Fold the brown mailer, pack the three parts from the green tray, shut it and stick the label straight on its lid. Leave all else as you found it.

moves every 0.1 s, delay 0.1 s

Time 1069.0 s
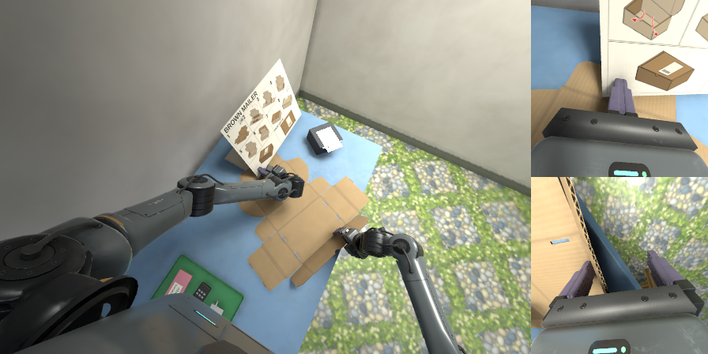C568 R580719266494600508562510422094e593630189 L492711344439556556567499574000e451633291

hold
hold
hold
hold
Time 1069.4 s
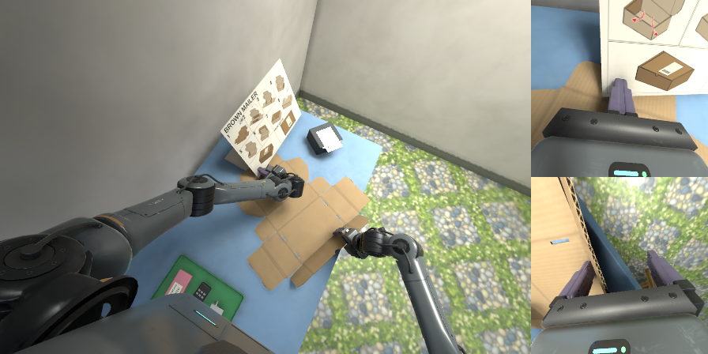C568 R580719266494600508562510422094e593630189 L492711344439556556567499574000e451633291

hold
L475509514
hold
hold
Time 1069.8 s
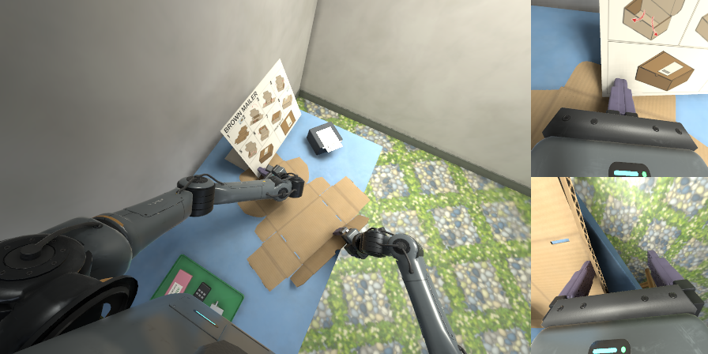C568 R580719266493599508562510422094e593630189 L492711344439556556567499574000e451633291

hold
hold
L474509514
hold
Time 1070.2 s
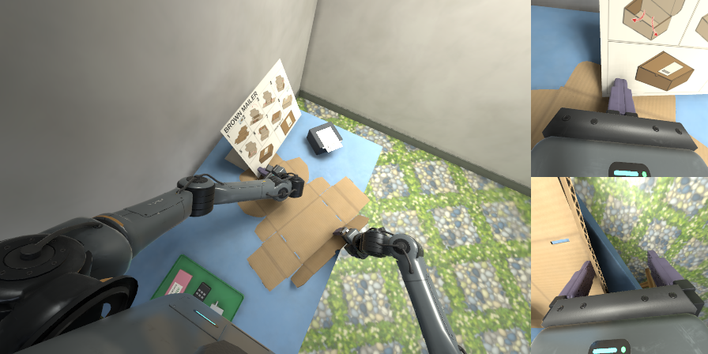C568 R580719264493599508561510422094e593630188 L493711343439556556567499574000e451634290

R512517479
hold
hold
hold
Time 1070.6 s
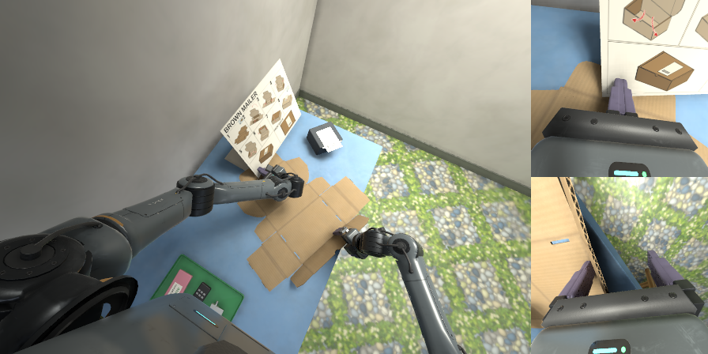C568 R580719264494600507561510422094e593630188 L493711343439556556568499574000e451634290

hold
hold
hold
L474509515
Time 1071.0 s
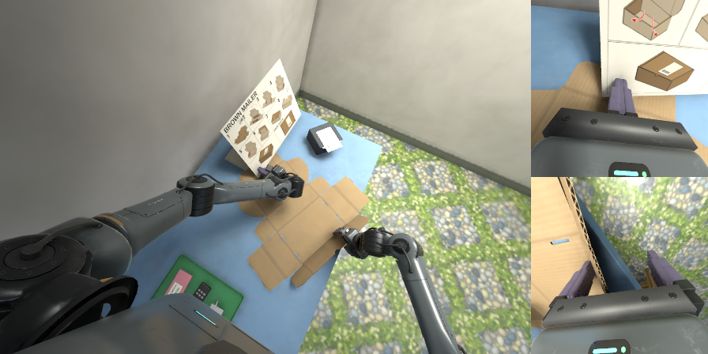C568 R580719264494600507561510422094e593630188 L493711343439556556568499574000e451634290

hold
hold
hold
hold
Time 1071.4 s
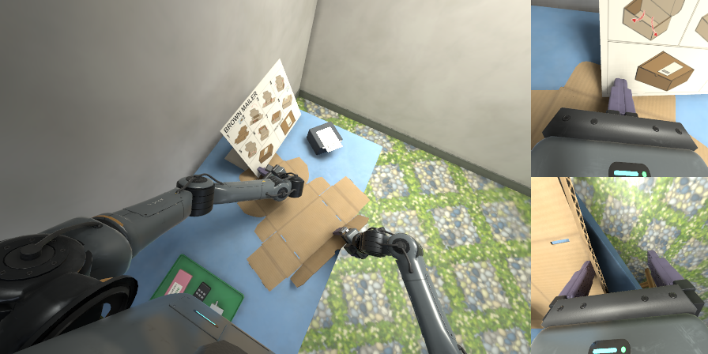C568 R580719266494600507562510422094e593630190 L492711344439556556567499574000e450633291

hold
hold
hold
hold
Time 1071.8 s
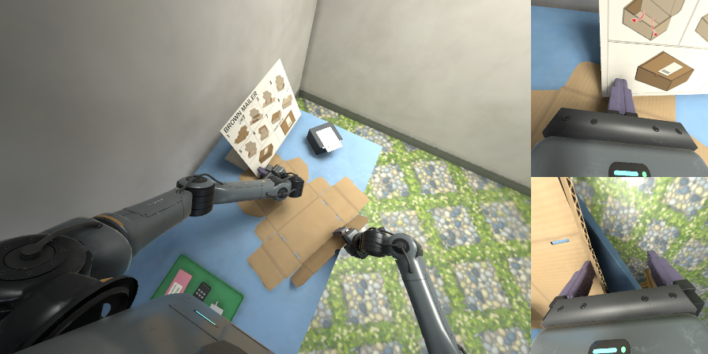C568 R580719266494600507562510422094e593630190 L492711344439556556567499574000e450633291

L474509514
hold
hold
hold
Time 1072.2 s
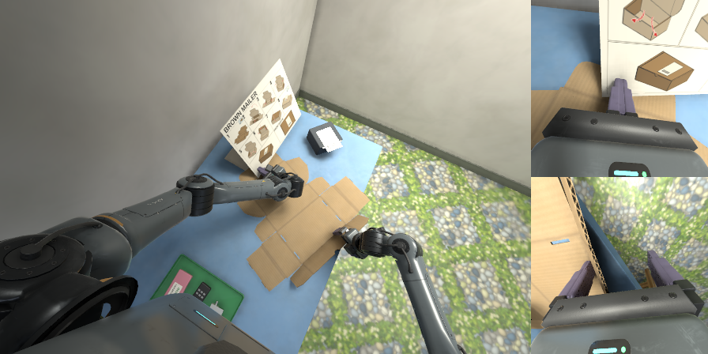C568 R580719266494600507562510422094e593630190 L492711344439556556567499574000e450633291

hold
hold
hold
hold
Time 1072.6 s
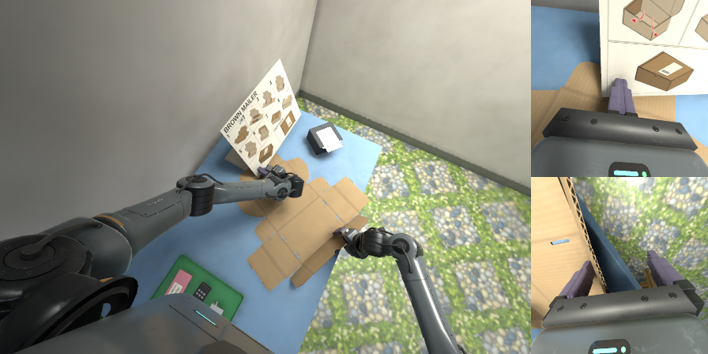C568 R580719264494600507562510422094e593630188 L493711343439556556568499574000e451634290

hold
hold
hold
hold
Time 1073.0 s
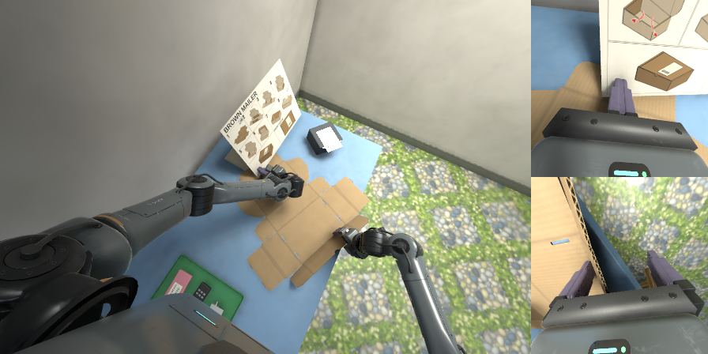C568 R580719266494600507562510422094e593630190 L492711344439556556567499574000e450633291

hold
hold
hold
hold
